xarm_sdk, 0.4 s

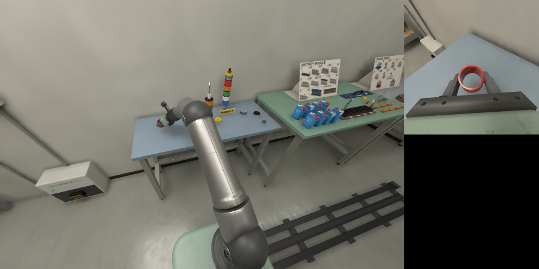R 789 202 812, 54 54 -64, 70 -71 0, 53. Base. Camera 12 128 1395, 70 -20 -69, -27 -96 0
arm.set_servo_cartesian([788.6, 202.2, 811.7, -179.6, -50.0, 44.1])
arm.set_gripper_position(408)
base.move(0.0, 0.0, 0.0)

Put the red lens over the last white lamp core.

arm.set_servo_cartesian([781.1, 161.7, 879.1, -179.6, -50.1, 43.3])
arm.set_gripper_position(332)
